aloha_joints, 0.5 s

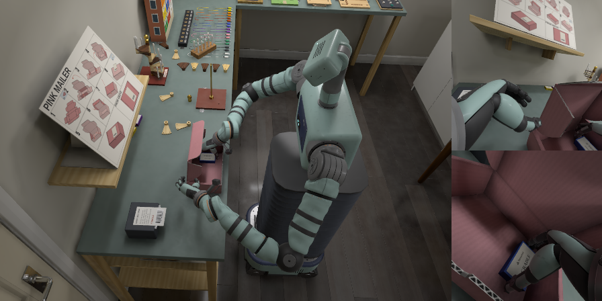R joints 46 30 -59 109 50 -107 108, 453 -54 874, 0 0 -100, 100 -1 0, 76, tips 13 -5 105, 17 83 106, 4 84 105. L joints 22 51 -20 108 87 -39 54, 505 163 1006, 5 -87 -50, -100 -1 -9, 34, tips 13 -16 105, 17 -63 105, 3 -62 105. Torso joints 293. Base. Camera 367 849 2042, 0 -63 -78, -100 -3 2
[0.390, 0.890, -0.353, 1.892, 1.523, -0.687, 0.941, 0.42, 0.013, -0.016, 0.105, 0.017, -0.063, 0.105, 0.003, -0.062, 0.105, 0.809, 0.527, -1.032, 1.905, 0.878, -1.875, 1.884, 0.94, 0.013, -0.005, 0.105, 0.017, 0.083, 0.106, 0.004, 0.084, 0.105, 0.293, 0.000, 0.000, 0.000]

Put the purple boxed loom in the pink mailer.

[0.390, 0.892, -0.353, 1.895, 1.521, -0.687, 0.945, 0.42, 0.013, -0.016, 0.105, 0.017, -0.063, 0.105, 0.003, -0.062, 0.105, 0.836, 0.529, -0.928, 2.167, 1.206, -2.320, 2.141, 1.00, 0.013, -0.007, 0.104, 0.017, 0.086, 0.105, 0.004, 0.087, 0.105, 0.293, 0.000, 0.000, 0.000]
